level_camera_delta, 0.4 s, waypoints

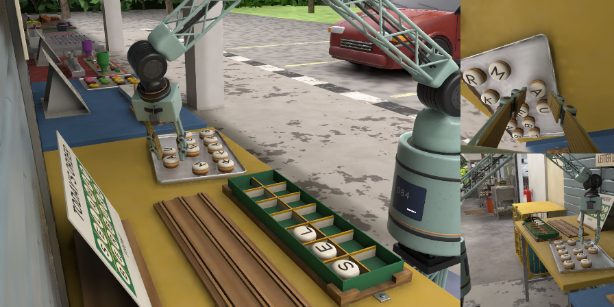R -194 488 1277, 7 91 42, -99 1 15, 62. Camera 532, 0 36 93, 100 1 0

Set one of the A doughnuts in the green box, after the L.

R500503500499500501500
